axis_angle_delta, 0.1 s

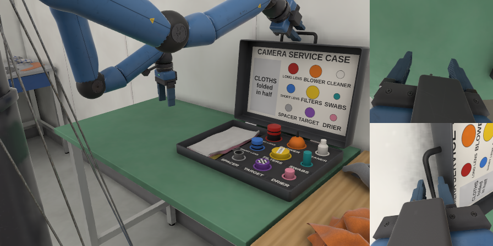R 792 180 362, 68 49 -54, -44 -32 -84, 28. L 361 405 106, -1 0 -100, 36 -93 0, 78. Base. Camera 315 -881 498, 8 93 -36, 99 -11 -6

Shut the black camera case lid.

right position: 0.5 0.3 -0.4; rotation: -0.31 -0.92 0.22 0.2
left position: 0.0 0.0 0.0
base: 0.0 0.0 0.0
